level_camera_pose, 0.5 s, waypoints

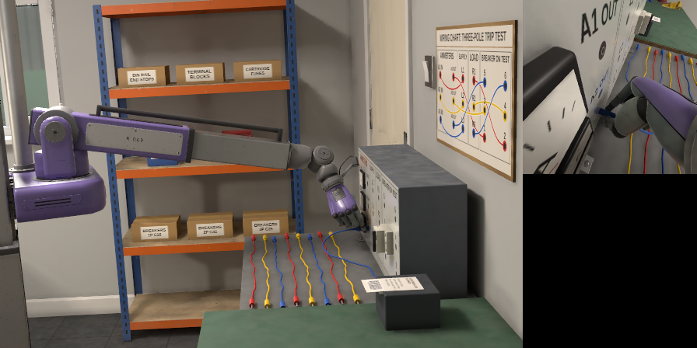R 259 526 1957, 46 88 16, 2 17 -99, 0, tips 11 38 121, 16 59 122, 7 33 70, -8 29 64, -17 31 57. Base. Camera 1391, -1 18 98, 100 5 0
R565632739546588516502517401000t500500500i500500500m500500500r500500500l500500500 B500500500

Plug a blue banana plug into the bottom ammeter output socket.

R564632739546587516502517401000t508527486i506469486r500500499l501500501
